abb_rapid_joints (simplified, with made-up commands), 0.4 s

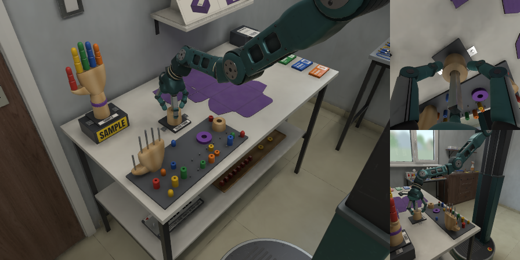R joints 6 36 42 30 -49 129, 619 -16 69, 0 0 -100, -86 -51 0, 58, tips 0 -36 152, 32 18 153, -34 19 153. Torso joints 766. Base. Camera -147 542 790, 57 -49 -66, -66 -75 -1
MoveAbsJ [6.1,36.4,42.2,30.5,-48.8,128.9], v10, fine, tool0;
g_MoveTo 57.9;
Set_thumb [0.0,-36.4,152.2];
Set_index [31.8,18.3,152.5];
Set_middle [-33.5,19.3,152.6];
Set_torso [766.2];
Set_base [0.0,0.0,0.0];

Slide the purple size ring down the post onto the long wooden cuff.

MoveAbsJ [3.5,23.9,76.2,19.1,-64.5,149.6], v400, fine, tool0;
g_MoveTo 69.5;
Set_thumb [0.0,-42.8,152.2];
Set_index [37.3,21.1,152.5];
Set_middle [-37.5,21.4,152.6];
